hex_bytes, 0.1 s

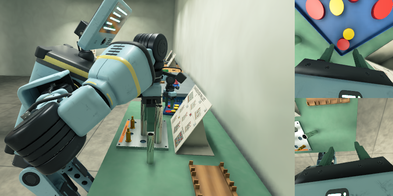R 8 226 503, 0 100 1, 10 1 -99, 65. L 172 479 1358, -1 100 1, 46 1 -89, 59. Base. Camera 542, 0 29 96, 100 -2 0

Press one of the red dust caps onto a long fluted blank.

80080080080080080069B8037FA8367FF7FF7F37F0800800800
